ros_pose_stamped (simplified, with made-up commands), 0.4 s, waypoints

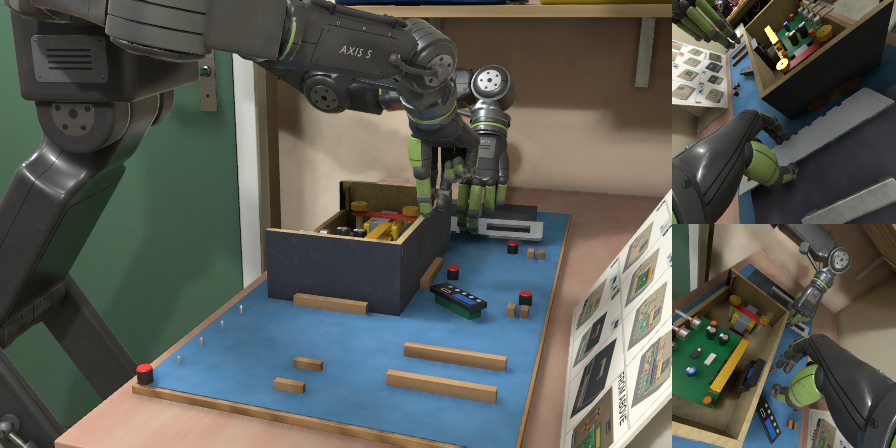R 502 -139 136, 0 0 -100, 26 96 0, 24, tips 15 28 124, 24 66 126, 7 66 125, -10 40 66, -21 39 60. L 561 116 41, 0 11 -99, 14 98 11, 38, tips 16 -22 124, 24 -74 125, 6 -76 126, -10 -41 62, -22 -39 56. Base. Camera 531 -1081 390, -16 94 -29, 99 16 -1
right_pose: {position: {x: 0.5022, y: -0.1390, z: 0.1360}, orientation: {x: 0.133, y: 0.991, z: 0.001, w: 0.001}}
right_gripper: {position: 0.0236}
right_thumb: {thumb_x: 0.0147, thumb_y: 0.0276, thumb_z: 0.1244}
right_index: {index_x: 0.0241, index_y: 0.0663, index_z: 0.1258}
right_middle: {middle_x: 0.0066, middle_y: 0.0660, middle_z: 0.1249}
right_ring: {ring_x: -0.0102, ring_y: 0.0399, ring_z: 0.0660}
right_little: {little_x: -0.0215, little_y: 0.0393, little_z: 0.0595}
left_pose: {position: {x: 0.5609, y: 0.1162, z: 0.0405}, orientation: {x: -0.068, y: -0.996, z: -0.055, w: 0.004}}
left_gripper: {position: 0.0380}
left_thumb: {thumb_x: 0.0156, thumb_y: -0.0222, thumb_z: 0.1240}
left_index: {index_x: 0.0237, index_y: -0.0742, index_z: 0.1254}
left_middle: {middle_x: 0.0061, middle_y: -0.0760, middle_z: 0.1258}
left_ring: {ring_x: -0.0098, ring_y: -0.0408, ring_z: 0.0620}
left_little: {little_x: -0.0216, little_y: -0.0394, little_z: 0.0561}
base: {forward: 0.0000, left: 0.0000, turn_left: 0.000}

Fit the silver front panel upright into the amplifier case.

right_pose: {position: {x: 0.5020, y: -0.1394, z: 0.1364}, orientation: {x: 0.133, y: 0.991, z: 0.001, w: 0.001}}
right_gripper: {position: 0.0233}
right_thumb: {thumb_x: 0.0149, thumb_y: 0.0279, thumb_z: 0.1244}
right_index: {index_x: 0.0241, index_y: 0.0665, index_z: 0.1264}
right_middle: {middle_x: 0.0066, middle_y: 0.0656, middle_z: 0.1253}
right_ring: {ring_x: -0.0098, ring_y: 0.0400, ring_z: 0.0655}
right_little: {little_x: -0.0212, little_y: 0.0393, little_z: 0.0595}
left_pose: {position: {x: 0.5609, y: 0.1283, z: 0.0405}, orientation: {x: -0.060, y: -0.998, z: -0.021, w: 0.003}}
left_gripper: {position: 0.0233}
left_thumb: {thumb_x: 0.0163, thumb_y: -0.0362, thumb_z: 0.1210}
left_index: {index_x: 0.0233, index_y: -0.0679, index_z: 0.1241}
left_middle: {middle_x: 0.0061, middle_y: -0.0650, middle_z: 0.1228}
left_ring: {ring_x: -0.0098, ring_y: -0.0418, ring_z: 0.0598}
left_little: {little_x: -0.0206, little_y: -0.0404, little_z: 0.0553}
base: {forward: -0.0001, left: 0.0000, turn_left: 0.000}
